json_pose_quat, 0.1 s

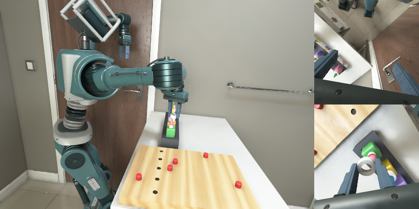R 389 -274 181, 0 -1 -100, -47 88 -1, 33. L 266 147 427, 0 0 -100, 0 100 0, 110. Base. Camera -86 -946 479, 47 83 -29, 88 -47 7
{"right": {"position": [0.389, -0.274, 0.181], "rotation": [0.000, 0.241, -0.971, 0.004], "gripper": 0.033}, "left": {"position": [0.266, 0.147, 0.427], "rotation": [0.000, 0.000, -1.000, 0.002], "gripper": 0.110}, "base": [0.000, 0.000, 0.000]}

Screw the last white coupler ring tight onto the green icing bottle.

{"right": {"position": [0.390, -0.259, 0.176], "rotation": [-0.001, 0.266, -0.964, 0.000], "gripper": 0.026}}
